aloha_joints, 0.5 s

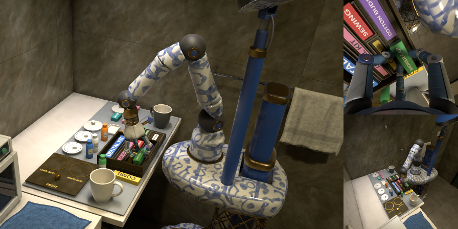R joints -43 17 -23 128 10 50 -108, 323 117 904, -23 -7 -97, -50 86 6, 31, tips 0 -23 145, 24 14 146, -18 8 144. Torso joints 516. Base. Camera -69 1313 1798, 19 -85 -48, -95 -28 11
[-0.748, 0.305, -0.395, 2.233, 0.175, 0.879, -1.877, 0.22, 0.000, -0.023, 0.145, 0.024, 0.014, 0.146, -0.018, 0.008, 0.144, 0.516, 0.000, 0.000, 0.000]

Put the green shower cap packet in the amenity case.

[-0.728, 0.336, -0.385, 2.230, 0.198, 0.864, -1.900, 0.11, 0.000, -0.020, 0.144, 0.014, 0.008, 0.142, -0.013, 0.009, 0.143, 0.516, 0.000, 0.000, 0.000]
